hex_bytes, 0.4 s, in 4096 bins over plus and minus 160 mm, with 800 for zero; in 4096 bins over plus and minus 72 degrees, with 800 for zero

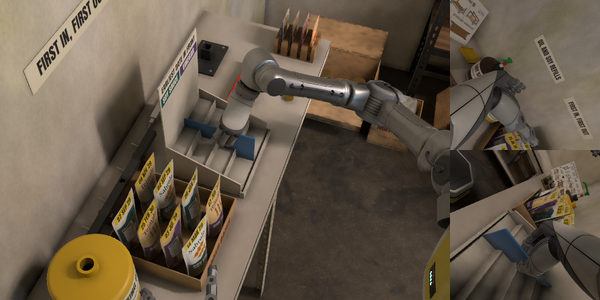R 8 1187 967, -32 91 27, -32 16 -93, 20, tips 16 33 134, 25 70 136, 6 68 135, -11 68 131. L -76 911 404, -31 -2 95, 92 -24 29, 104, tips 9 10 133, 25 -112 135, 7 -113 135, -11 -113 131. Base. Camera 1294, 0 79 61, 100 0 0

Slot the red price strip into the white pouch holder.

7D07EA794800800800D237FF80E8058017EB802800800800800800800800800800800800800000800800800800800800800800800800800800800800800
